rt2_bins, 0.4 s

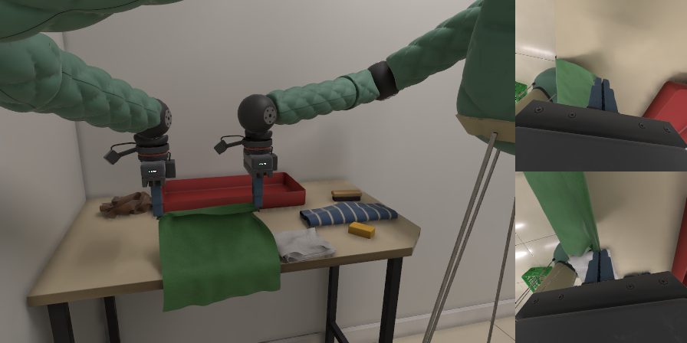R 565 172 108, -1 0 -100, 88 -47 -1, 2. L 673 377 107, 0 0 -100, 88 -47 0, 2. Base. Camera -55 697 417, 73 -62 -28, -65 -76 0

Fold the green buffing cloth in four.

0 159 112 137 128 128 128 255 158 112 137 128 128 128 255 128 128 128
